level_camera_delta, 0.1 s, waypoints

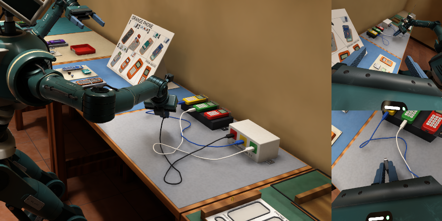R 18 703 1511, 15 77 62, 97 -1 -23, 11. L -306 484 1940, 70 37 -62, -63 -8 -77, 110. Base. Camera 782, 1 41 91, 100 -3 0

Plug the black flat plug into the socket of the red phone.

R522499505500518499489 L500500500 B500500500
